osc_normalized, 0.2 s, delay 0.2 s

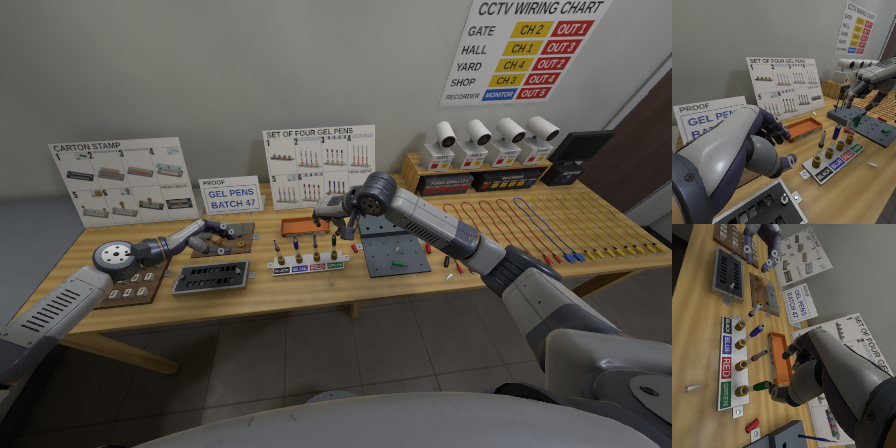R 546 -37 161, 16 2 -99, 54 84 10, 29, tips 15 17 124, 15 79 126, 7 43 74, -10 40 66, -21 39 60. L 532 241 154, 3 -73 -68, -92 25 -30, 24, tips 15 -27 124, 21 -66 126, 4 -66 126, -12 -67 122, -27 -69 109. Base. Head -7 49. Camera 128 -9 654, 66 -8 -75, -12 -99 0

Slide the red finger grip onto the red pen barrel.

[0.018, -0.103, -0.013, -0.044, -0.115, 0.187, 0.65, -0.001, 0.008, -0.006, 0.000, -0.007, -0.005, 0.000, -0.001, -0.013, 0.001, 0.000, -0.014, -0.003, 0.000, -0.008, 0.000, 0.000, 0.000, 0.000, 0.000, 0.000, 0.50, 0.000, 0.000, 0.000, 0.000, 0.000, 0.000, 0.000, 0.000, 0.000, 0.000, 0.000, 0.000, 0.000, 0.000, 0.000, 0.000, 0.000, 0.000, 0.000, 0.000]
